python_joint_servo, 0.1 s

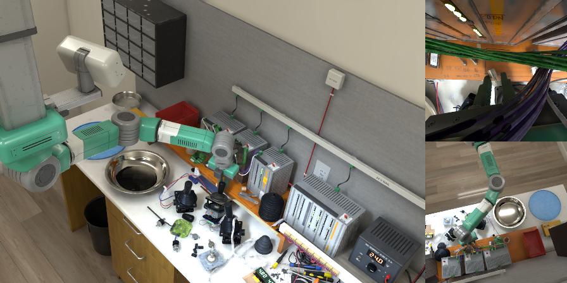R joints -14 82 91 67 108 82 111, 625 -195 877, 19 5 -98, 24 -97 0, 20. Torso joints 102. Camera -296 -978 2050, 57 53 -63, 73 -68 8
arm.servo_j([-0.246, 1.427, 1.581, 1.176, 1.879, 1.433, 1.944])
arm.gripper.move(0.020)
torso.move(0.102)

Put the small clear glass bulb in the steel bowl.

arm.servo_j([-0.251, 1.456, 1.567, 1.191, 1.858, 1.460, 1.942])
arm.gripper.move(0.018)
